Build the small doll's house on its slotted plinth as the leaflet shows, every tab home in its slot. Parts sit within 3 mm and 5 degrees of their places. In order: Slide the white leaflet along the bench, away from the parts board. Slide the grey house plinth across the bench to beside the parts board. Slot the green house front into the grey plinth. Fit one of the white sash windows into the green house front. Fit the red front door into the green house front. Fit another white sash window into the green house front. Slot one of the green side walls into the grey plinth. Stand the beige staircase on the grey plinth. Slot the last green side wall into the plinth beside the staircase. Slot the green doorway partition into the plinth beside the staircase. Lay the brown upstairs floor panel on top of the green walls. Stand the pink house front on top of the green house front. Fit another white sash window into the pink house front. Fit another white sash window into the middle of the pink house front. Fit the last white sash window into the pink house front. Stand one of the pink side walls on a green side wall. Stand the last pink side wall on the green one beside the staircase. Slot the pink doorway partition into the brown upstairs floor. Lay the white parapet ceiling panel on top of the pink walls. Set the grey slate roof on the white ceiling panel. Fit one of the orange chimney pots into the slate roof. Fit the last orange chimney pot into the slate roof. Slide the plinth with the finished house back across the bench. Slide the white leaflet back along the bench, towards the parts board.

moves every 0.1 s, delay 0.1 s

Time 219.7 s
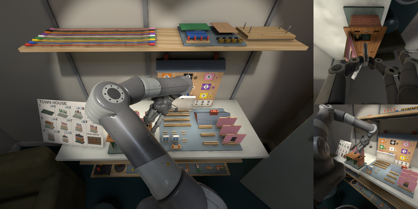C544 R488660391438578494499492400006t500483675i530595676m500513678r470595676e468573329

R455483494499500503500e481500474
R455484497499500503500e482504477
R454485502499499503500
R456487510500499503500
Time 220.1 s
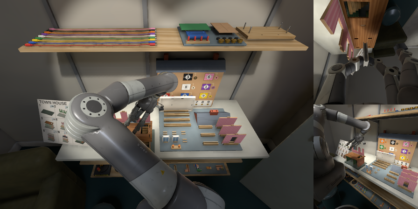C544 R465652390435576492500490400006t500483675i530595676m500513678r470595676e458573315

R458490518500499503500
R465493526501499503500
R472495531
R480496527501500502500
